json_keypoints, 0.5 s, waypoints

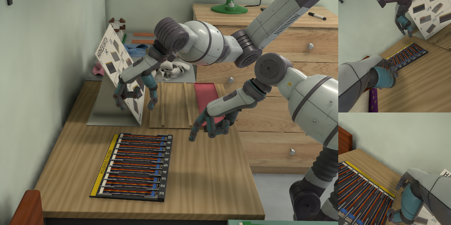R 682 -10 132, -5 0 -100, 100 2 -5, 42, tips 22 15 148, 21 101 149, 9 54 92. L 436 186 119, 0 0 -100, -100 3 0, 0, tips 44 -96 117, 40 -136 150, 7 -50 81. Base. Camera 594 1237 697, -1 -91 -42, -100 0 3
{"right": {"points": [688.0, -10.8, 251.6, 651.1, -10.7, 133.3, 713.1, -9.8, 130.2], "thumb": [21.9, 15.0, 148.1], "index": [21.3, 101.2, 149.5], "middle": [8.7, 54.0, 92.4]}, "left": {"points": [435.7, 185.8, 238.6, 425.8, 186.6, 118.6, 445.8, 185.9, 118.6], "thumb": [43.9, -95.7, 117.1], "index": [40.2, -136.5, 149.6], "middle": [7.2, -49.7, 80.5]}, "base": [0.0, 0.0, 0.000]}

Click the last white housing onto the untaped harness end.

{"right": {"points": [688.4, -10.8, 251.2, 651.2, -10.8, 132.9, 713.5, -9.9, 129.8], "thumb": [21.4, 15.0, 148.2], "index": [21.1, 101.3, 149.4], "middle": [8.7, 54.0, 92.5]}, "left": {"points": [431.3, 188.1, 250.0, 420.5, 189.2, 130.1, 440.5, 188.5, 129.9], "thumb": [43.8, -96.0, 116.8], "index": [40.3, -136.4, 149.6], "middle": [7.3, -49.8, 80.4]}}
